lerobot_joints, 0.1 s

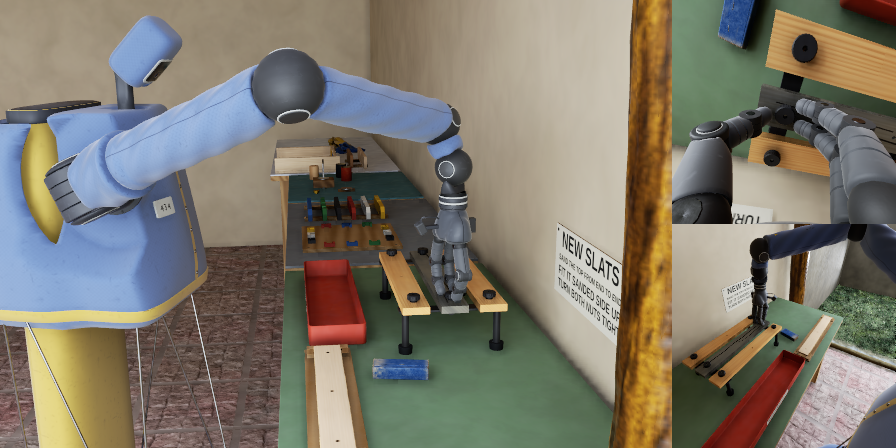R joints 115 21 -115 93 -73 22 43, 814 -62 142, 0 0 -100, -46 89 1, 29, tips 0 -27 177, 15 24 178, -15 25 178. Torso joints 599. Base. Camera 926 -1608 650, -22 95 -23, 97 22 -3
{"j1.pos": 114.9, "j2.pos": 21.1, "j3.pos": -114.8, "j4.pos": 93.4, "j5.pos": -73.2, "j6.pos": 22.2, "j7.pos": 43.3, "grip.pos": 19, "thumb_x.pos": 0.0, "thumb_y.pos": -26.9, "thumb_z.pos": 176.7, "index_x.pos": 15.2, "index_y.pos": 24.5, "index_z.pos": 177.8, "middle_x.pos": -15.2, "middle_y.pos": 24.7, "middle_z.pos": 177.7, "t1.pos": 599.0, "forward.pos": 0.0, "left.pos": 0.0, "turn_left.pos": 0.0}

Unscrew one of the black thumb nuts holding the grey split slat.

{"j1.pos": 113.9, "j2.pos": 21.6, "j3.pos": -113.1, "j4.pos": 93.1, "j5.pos": -74.7, "j6.pos": 21.4, "j7.pos": 65.0, "grip.pos": 19, "thumb_x.pos": 0.0, "thumb_y.pos": -25.8, "thumb_z.pos": 176.6, "index_x.pos": 15.2, "index_y.pos": 23.9, "index_z.pos": 177.7, "middle_x.pos": -15.2, "middle_y.pos": 24.1, "middle_z.pos": 177.6, "t1.pos": 598.3, "forward.pos": 0.1, "left.pos": 0.0, "turn_left.pos": 0.0}
